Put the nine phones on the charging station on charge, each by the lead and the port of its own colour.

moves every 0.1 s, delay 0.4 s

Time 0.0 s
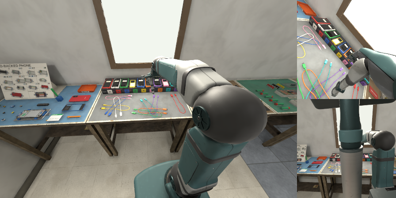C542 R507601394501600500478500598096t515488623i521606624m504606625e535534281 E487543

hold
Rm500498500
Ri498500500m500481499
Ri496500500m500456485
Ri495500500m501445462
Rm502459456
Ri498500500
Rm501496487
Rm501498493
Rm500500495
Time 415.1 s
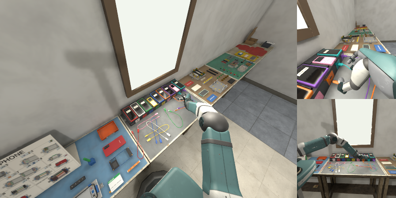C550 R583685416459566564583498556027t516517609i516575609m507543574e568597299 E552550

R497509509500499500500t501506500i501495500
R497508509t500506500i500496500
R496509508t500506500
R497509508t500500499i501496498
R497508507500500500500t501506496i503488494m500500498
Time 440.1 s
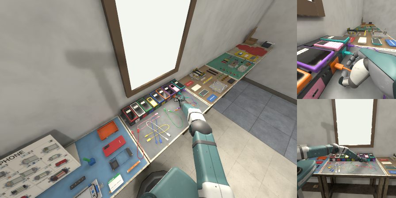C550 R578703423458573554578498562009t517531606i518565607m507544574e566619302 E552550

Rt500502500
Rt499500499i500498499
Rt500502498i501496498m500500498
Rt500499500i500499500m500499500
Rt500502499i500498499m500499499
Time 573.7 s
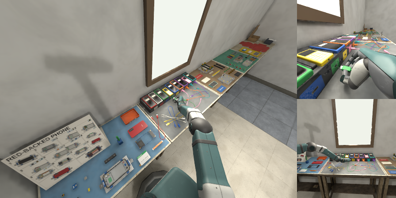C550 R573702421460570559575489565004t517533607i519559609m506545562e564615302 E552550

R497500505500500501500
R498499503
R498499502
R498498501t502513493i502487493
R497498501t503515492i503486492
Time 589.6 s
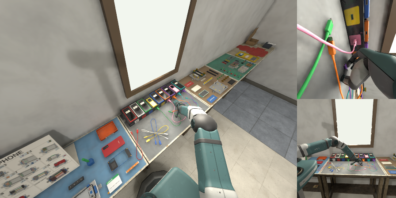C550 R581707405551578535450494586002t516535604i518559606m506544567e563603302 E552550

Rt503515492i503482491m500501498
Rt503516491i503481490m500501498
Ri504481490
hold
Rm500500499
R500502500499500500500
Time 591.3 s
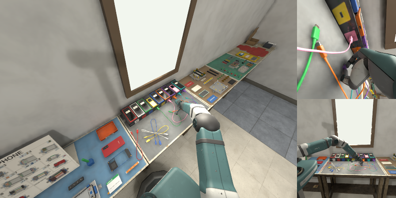C550 R583706402539591515467499594002t517534606i519557608m506545563e565601301 E552550

R504497498498515512500
R504498497499515511500
R504497497499516511500
R504497497500516511500
R503497497501516511500
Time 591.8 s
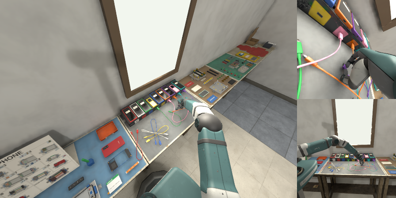C550 R584704400519598501493500600002t518534606i519557608m506545562e567601300 E552550

R503497497502516511500
R503497497503516510500
R504497497504516510500
R504498497504516510500
R504497497505515510500
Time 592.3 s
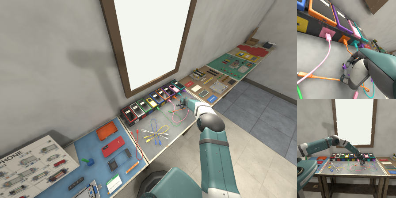C550 R585703398499600499521501598002t517534606i519557608m506545562e569599299 E552550

R503497497506515510500
R503497496506515510500
R504498496507515510500
R504497497508514510500
R504497496509514510500
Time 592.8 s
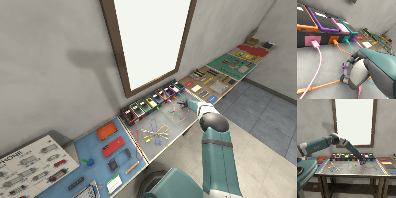C550 R586701397480597511550500586002t517534606i519557608m506545562e570595298 E552550

R504497496510513510500
R503498498511513510500
R502499501511512510500
R499504508511510509500
R494510519512507508500
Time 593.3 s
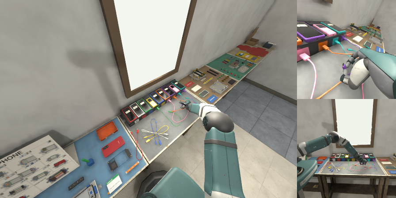C550 R587700396469590530569500572002t517534606i519557608m506545562e571591297 E552550

R490516529511505508500
R489518533510504507500t500508495i501490494m500500501
R489518531509503506500t502511494i502487493
R491516527508502505500t502513493i503485492
R493514521506501503500t502516491i503484490
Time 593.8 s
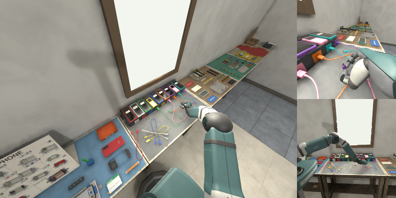C550 R585702404462574555581499558002t517534606i519557608m506545562e570600299 E552550

R495514512t501518490i504482489
R497513506t501520488i504481487
hold
hold
R497512501499500501500
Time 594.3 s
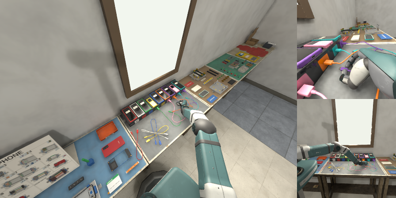C550 R581708418458564565583498556002t520534606i519556608m506545563e568618303 E552550

hold
hold
R500502502500500500500
hold
hold
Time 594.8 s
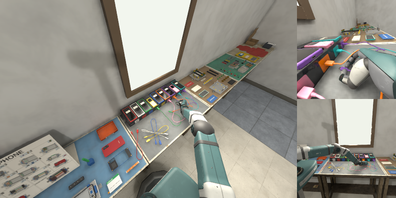C550 R582708418459564565583497556002t520534607i519556608m506544562e569619303 E552550

hold
hold
R500500500500500500500
hold
hold
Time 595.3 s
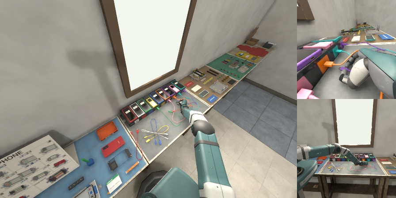C550 R582707418459563566583497555002t520534607i519556608m506545563e568619302 E552550

hold
Ri504481487
Rt500516491i503486490m500500502
Rt498505497i500499496m500497504
R500501500t498496500i499509499m500499509
Rt498493501i499510500m500500506
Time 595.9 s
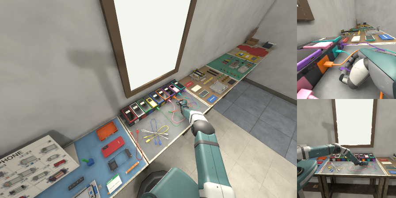C550 R582707418459563566583497555002t520534607i519556608m506545563e568618302 E552550

Rt498492502i499510501m500500504
Rt498494501i499504501m500500503
Rt498495500i500501500m500500504
R499502500i500499500m500501504
R497507499499500501500t498497500m500501505
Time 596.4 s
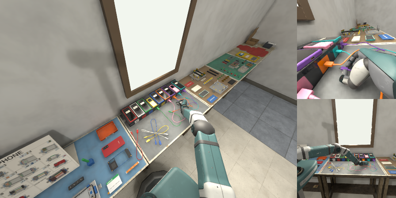C550 R583707418459563566583497555010t519529607i518566608m506543570e569618302 E552550

R495512497498500501500t498499500
R496512496m500501504
R497512495498500501500t498498500i500499499m500501502
Rt499505498i501493497m500500498
Rt500511497i502488495m500500497
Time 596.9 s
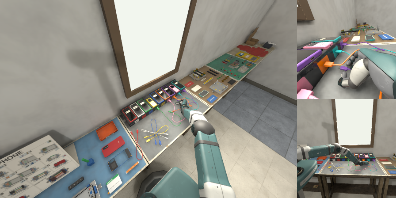C550 R582707418459563565583497555014t518526606i517566608m506543574e568618302 E552550

Rt500515495i502486493
Rt499497502i499506503m501499500
Rt498493503i498509504m501498500
Rt498492503i498510504
Rt498493502i499505501m501498500
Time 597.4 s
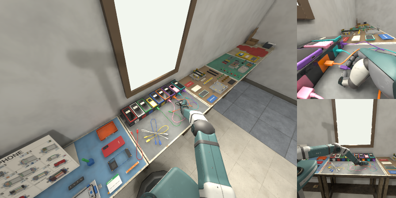C550 R582707417459564565583497556005t518533604i519559605m506545574e568618302 E552550

Rt498494502
hold
R498512498
R497512500t497496502
R496513502499501502500
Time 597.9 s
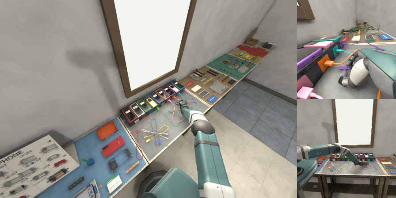C550 R582707417459564565583497556012t518528606i517566607m506544575e568618302 E552550

R496514502m501499499
R496515502499501502500i500501501
Rt497498501i500500501
Rt497499501
Rt497500501i500499500
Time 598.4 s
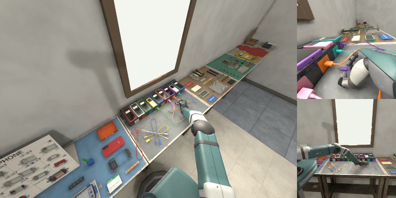C550 R582707418458564565583498555015t518526606i517568608m506543574e568619303 E552550

Rt497501501
R494514501i500499500m500500501
R494511501t497502500
R494510501i500499500
Rt497503499m500501501
Ri500499500
Ri500499500m499501500
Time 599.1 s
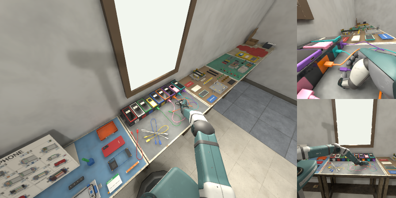C550 R582707418459564565583498555014t518526607i517567608m507543574e568618303 E552550

Rt497502499
Rt499505500i500494500m500500501
R495511501t500505501
R495512501
R495513500499500501500i501494499
R495514500t500502500i501494500
Rt499500500
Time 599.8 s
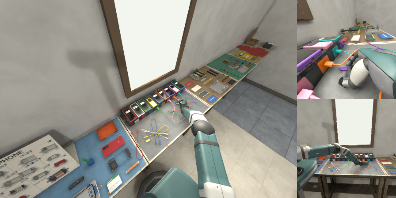C550 R582707418458564565584499555009t517530606i518564608m506543573e568618302 E552550

Rt499497500i501495500
R494515500t499499500i500499500m500501501
R494515500t499503499i500497498m500501500
Rt499506498i500496497m500501498
Rt499507497i501495497m501500497
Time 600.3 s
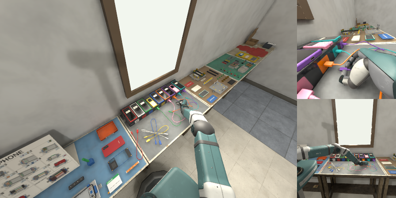C550 R583707418459564565583498555004t519531607i519557608m506543573e569619302 E552550

Ri501495498m501500497
Ri501494498m501500497
Rt499506497m501500497
Rm501500497
hold
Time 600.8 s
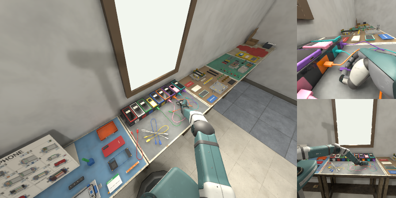C550 R583707419459564565583497555002t519533606i519556608m506543570e569619302 E552550

hold
Rt500510495i502490495m501500497
Rt500517491i503484491
Rt501520488i504481487
Rm501500497
hold
R493516499t501521487i504481487
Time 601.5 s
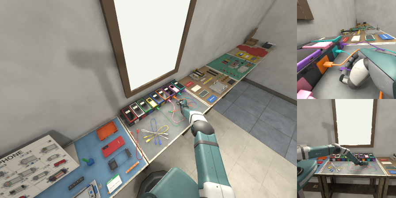C550 R583707419459564565583497555002t519533607i519556608m506545568e568619302 E552550

Rm500500497
hold
R492514498t502523485i505479485
R489511498
R485509495498499502500m501500498
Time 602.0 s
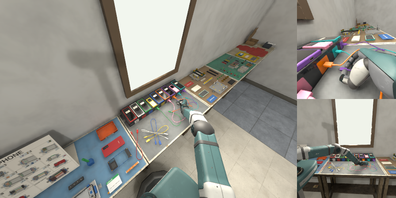C550 R583707419459564565583497555003t519534607i519556608m506546567e568620303 E552550

R482507491m501500498
R481505487499499502500
R481504483499499502500
R481502483499498502500
R481497486499498501500
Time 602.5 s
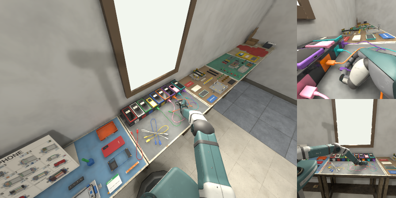C550 R579707417457564564583499556003t520534607i519556608m506546565e567616302 E552550

R486495492t501524484i505479484m500499498
R493495497t501523485i505479485
Rt500519488i504482488m500500498
Rt499515491i503486491m500500498
R498500500t499513493i503488493m500500499
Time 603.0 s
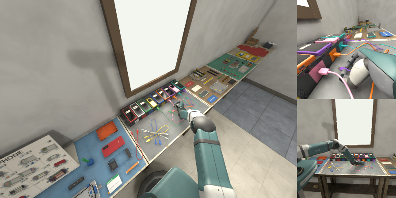C550 R571706409455564562581500559002t520534608i519555608m507546563e564608302 E552550

hold
Rm500500501
R500500500500500500500
hold
hold
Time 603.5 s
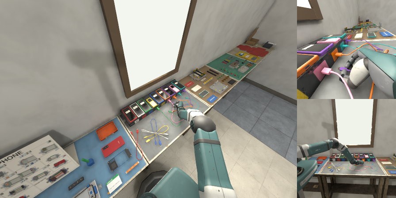C550 R570706409454564562581501559002t519533608i518555609m507545561e564607302 E552550

R504495503500500499500
R509489507500500498500
R511485509500500498500
R510484509499500498500
R506482511499499498500
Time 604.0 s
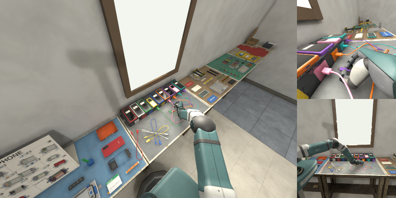C550 R571704410455564562581500559002t519533608i518555609m507545562e564607302 E552550

R502480512499499498500
R499479510
R498482506
R498488503500500500500
hold
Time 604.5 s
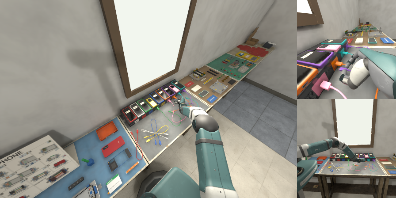C550 R574696415457566561580498560002t519533608i518555609m507545562e565604301 E552550

hold
hold
hold
hold
R501501500
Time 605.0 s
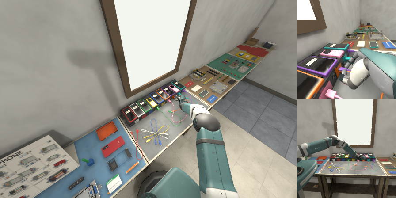C550 R573691417456567561580498560002t519533608i518555609m507545562e565601301 E552550

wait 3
R504500494
R508500489500501500500
R507500491
hold
hold
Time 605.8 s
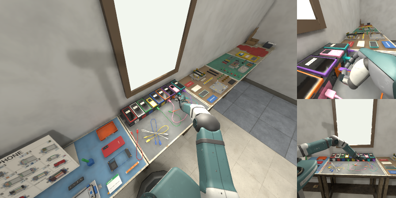C550 R575691415457567561580498559002t519533608i518555609m507545562e565601300 E552550

hold
B499500500
R500499499500500500500 B491500499
B478500498
B469500496
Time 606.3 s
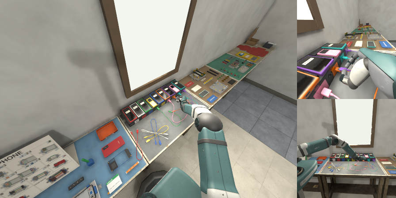C550 R576691414457567561581498559002t519533608i518555609m507545562e566599300 E552550

B471500496
B484500497
hold
hold
hold
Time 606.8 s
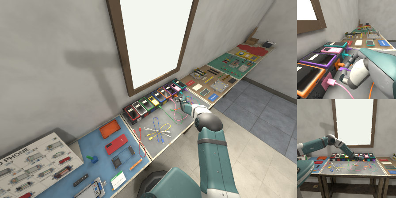C550 R576691414457567561581498559002t519533608i518555609m507545562e567599301 E552550

hold
R500500500
hold
hold
hold
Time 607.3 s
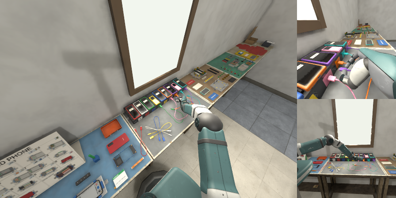C550 R576691414457567561581498559002t519533608i518556609m507545562e566599300 E552550

R504499509
R509499519500501500500
R512498524
R511498522500501500500t500514492i503487492
R507498513t500513493i502488493
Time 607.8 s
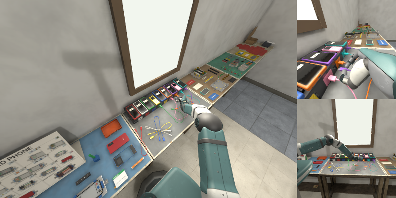C550 R576691415457567561581498559002t519533608i519556609m507545562e566600300 E552550

R504500505
R502500500
hold
hold
Rt503512494i497488492
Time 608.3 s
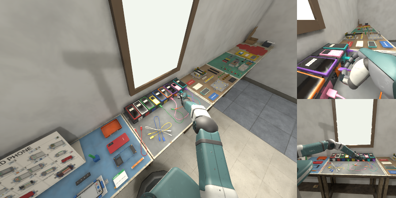C550 R580691424458567561581498558001t518534607i522555609m507545562e567609301 E552550

hold
hold
hold
R500500499t504512493
R502504496
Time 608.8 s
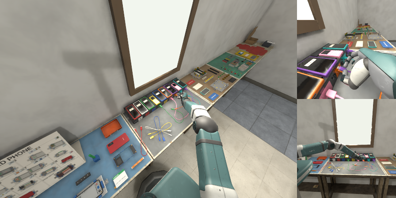C550 R581691424458567561582498558001t516534607i522555610m507545562e567609301 E552550

R503509493500501500500
R504513492
R503515493
R501518494501501501500
R500520496
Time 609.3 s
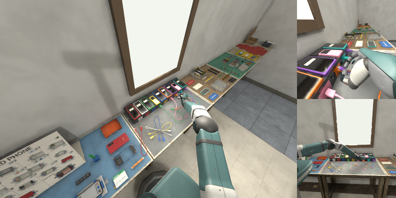C550 R581693422458567562582498557001t518534607i522555610m507545562e568609301 E552550

R500521498502501501500
R500520498502501501500
R499516498t500513493
R500512499t501514492i500487491
R500506500t501513493
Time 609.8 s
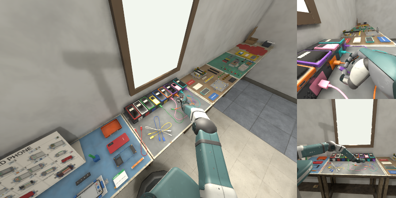C550 R582702420458565563583498556001t518534607i522555610m507545562e568615302 E552550

Rt501514493
Rt501516491i503484490
Rt501519489i504483488
R500500500500500500500t502521487i505481486
Ri504481486
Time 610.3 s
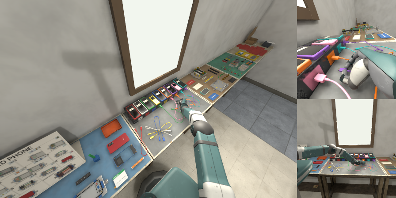C550 R582706420458564564583498556002t518533608i518555609m507545562e568620302 E552550

hold
hold
hold
Rt501517490i503486489m500499502
Rt500506496i501498495m500499506
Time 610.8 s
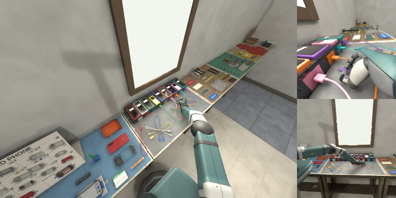C550 R582706420458564564583498556002t519534608i519555609m507545562e568619302 E552550

Rt499496499i499508498m500499510
Rt499494500i499511499m500500507
Rt499492501i498511500m500500506
Rt499496500i499505500
hold
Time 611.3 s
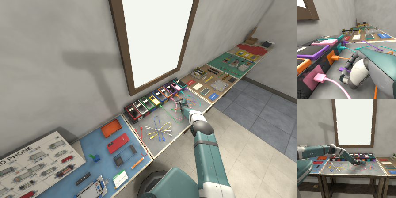C550 R582706420458564564583498556002t518534606i519557607m507544568e568619302 E552550

hold
hold
R500501500
hold
hold
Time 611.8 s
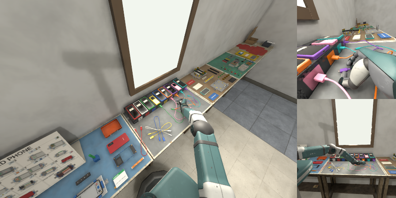C550 R582706420458564564583498556013t517527606i517567607m507544574e568619302 E552550

hold
R498500502m499499501
R497500504
R496501504500500501500
R497502503i500499501m500500501
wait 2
